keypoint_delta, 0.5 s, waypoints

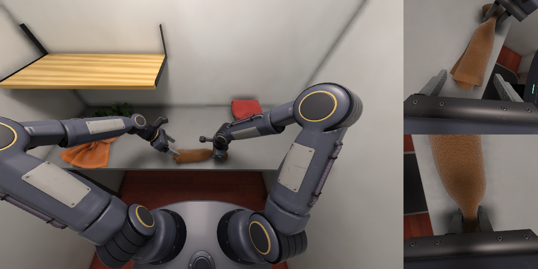R 69 648 371, -14 98 14, 1 -14 99, 24. L -136 572 365, 56 82 5, 35 -18 -92, 92. Base. Head 0 52. Camera 1468, 0 79 61, 100 0 0

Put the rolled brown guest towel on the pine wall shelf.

R500501500500500504500501495 L577496488383570504461497535 B500499500 E501499
